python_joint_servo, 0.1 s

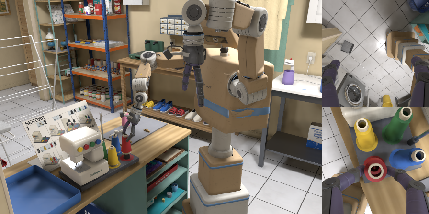R joints 90 29 -116 99 -48 -24 -130, 474 -195 154, 41 11 -91, 26 -97 0, 32, tips 0 -24 145, 0 24 146. L joints 168 14 145 70 57 95 -70, 329 462 614, 0 0 -100, 0 -100 0, 126, tips 0 75 146, 0 -74 147. Torso joints 605. Base. Camera 609 1259 906, -21 -91 -37, -97 23 -2
right.servo_j([1.574, 0.501, -2.032, 1.724, -0.843, -0.419, -2.263])
right.gripper.move(0.032)
right.move_thumb(0.000, -0.024, 0.145)
right.move_index(0.000, 0.024, 0.146)
left.servo_j([2.938, 0.238, 2.533, 1.217, 0.987, 1.654, -1.230])
left.gripper.move(0.126)
left.move_thumb(0.000, 0.075, 0.146)
left.move_index(0.000, -0.074, 0.147)
torso.move(0.605)
base.move(0.000, 0.000, 0.000)

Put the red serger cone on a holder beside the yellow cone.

right.servo_j([1.519, 0.492, -2.049, 1.681, -0.782, -0.444, -2.310])
right.gripper.move(0.017)
right.move_thumb(0.000, 0.006, 0.131)
right.move_index(0.000, -0.020, 0.122)
